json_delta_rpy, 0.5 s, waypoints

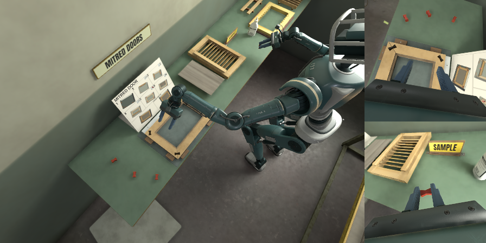R 521 -143 81, 59 53 -61, 67 -75 0, 27. L 393 754 125, -16 56 -81, 96 27 0, 61. Base. Camera -43 976 1131, 35 -27 -90, -59 -80 1

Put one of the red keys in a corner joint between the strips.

{"right": {"position": {"x": -8.1, "y": -18.7, "z": 15.6}, "rotation": {"roll": 0.2, "pitch": -0.6, "yaw": 1.0}, "grip": 0.00}, "left": {"position": {"x": -0.2, "y": 0.0, "z": 0.2}}, "base": {"forward": -0.1, "left": 0.1, "turn_left": 0.0}}
